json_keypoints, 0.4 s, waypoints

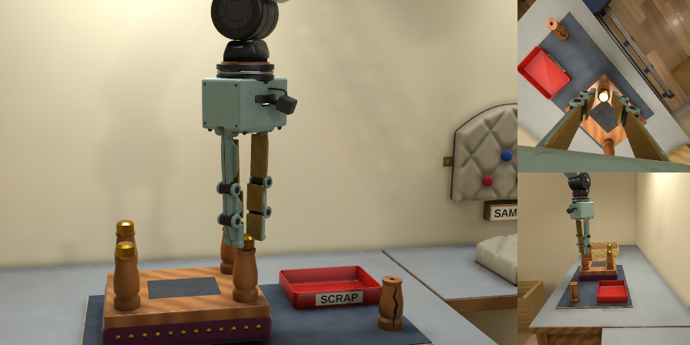R 728 -396 991, 0 0 -100, 75 66 0, 42. Base. Camera 896 626 1268, -18 -97 -18, -98 18 1
{"arm": {"points": [727.7, -395.8, 1111.0, 704.3, -416.4, 991.0, 751.0, -375.0, 991.0]}, "base": [0.0, 0.0, 0.000]}

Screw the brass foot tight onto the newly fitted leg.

{"arm": {"points": [727.8, -396.0, 1110.7, 721.9, -426.6, 990.7, 733.5, -365.1, 990.8]}}
